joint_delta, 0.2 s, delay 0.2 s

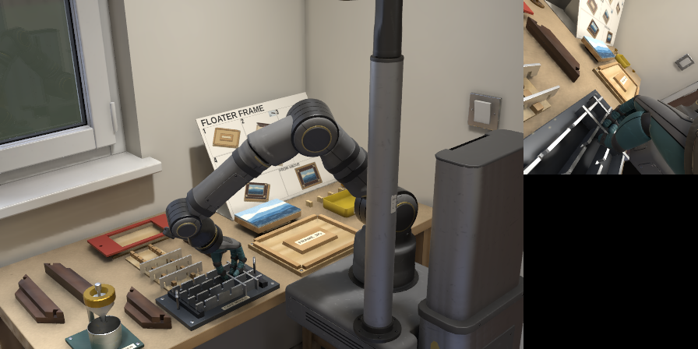R joints -78 33 -23 101 -12 80 146, 296 243 42, 1 -6 -100, 7 -100 6, 11, tips 12 28 105, 17 52 105, 3 51 105. Torso joints 523. Base. Camera -700 928 749, 73 -58 -36, -63 -77 -4

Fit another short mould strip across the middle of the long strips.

R511481503482384438345501t501499500i500499500m500500500 B500500500
